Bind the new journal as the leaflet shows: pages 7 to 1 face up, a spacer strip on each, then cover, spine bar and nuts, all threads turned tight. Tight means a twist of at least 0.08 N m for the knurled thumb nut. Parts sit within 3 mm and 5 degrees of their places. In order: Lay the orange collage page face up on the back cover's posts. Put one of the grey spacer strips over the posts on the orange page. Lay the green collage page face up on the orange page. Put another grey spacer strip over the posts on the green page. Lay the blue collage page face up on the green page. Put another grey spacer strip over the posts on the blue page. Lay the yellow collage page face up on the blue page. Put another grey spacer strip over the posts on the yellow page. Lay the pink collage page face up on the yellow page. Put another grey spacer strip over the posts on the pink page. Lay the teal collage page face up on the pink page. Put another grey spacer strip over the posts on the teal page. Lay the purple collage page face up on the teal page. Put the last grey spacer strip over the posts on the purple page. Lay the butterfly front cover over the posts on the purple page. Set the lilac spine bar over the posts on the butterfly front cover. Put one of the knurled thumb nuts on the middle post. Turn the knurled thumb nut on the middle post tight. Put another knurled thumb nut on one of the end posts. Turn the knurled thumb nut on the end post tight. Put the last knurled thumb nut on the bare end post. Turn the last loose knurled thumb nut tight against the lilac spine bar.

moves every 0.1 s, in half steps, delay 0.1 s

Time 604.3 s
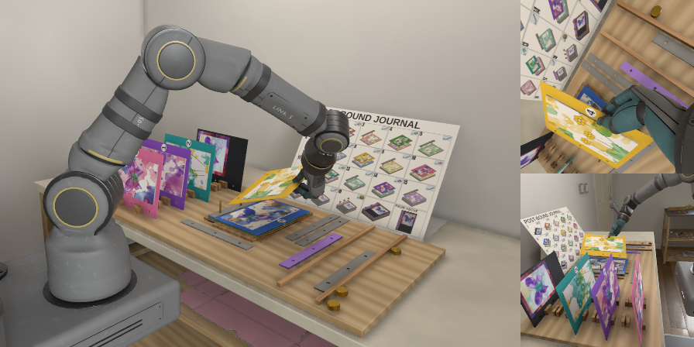C516 R524573483452527583537592491000t514536603i518544605m507544604e467504421

R498562468496532534500
R500536481
hold
R499504498
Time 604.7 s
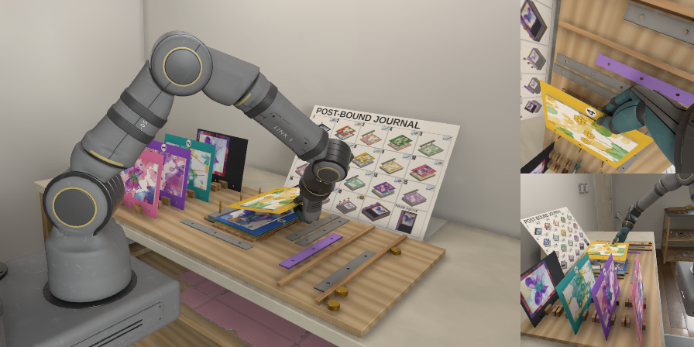C516 R524582478463521590518597485000t514536603i518544605m507544604e470506419

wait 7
R501500502
hold
hold
R480500517501500502500
R461502532502498503500
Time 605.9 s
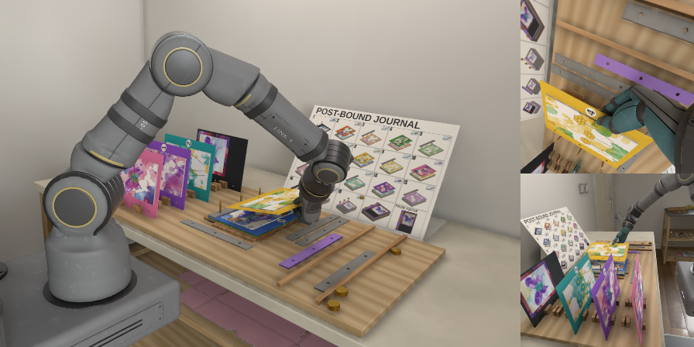C516 R524582478463521590518597484000t514536603i518544605m507544604e470506420

R449502540503498505500
R449504540
R458504531
R470504524
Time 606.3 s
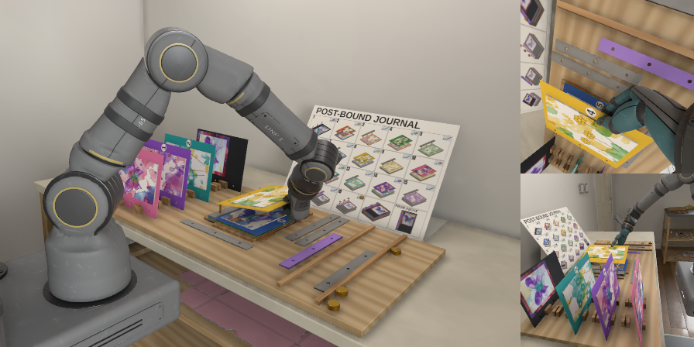C516 R518583484462520590516598486000t514536603i518544605m507544604e468505421

R483504514
R491504508
R498508504
R498510501
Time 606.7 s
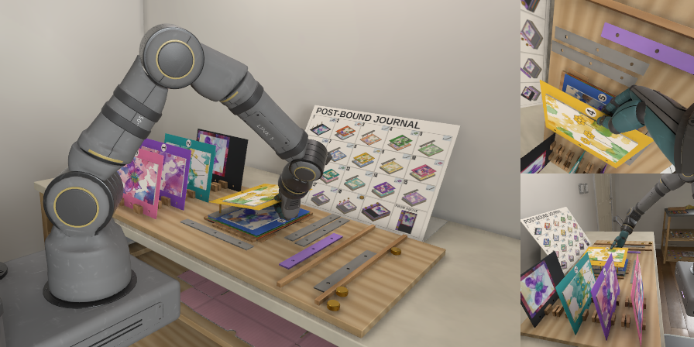C516 R514584487462519590516598486000t514536603i518544605m507544604e466504421

R498512501
R497510502
R499508503
R501506502
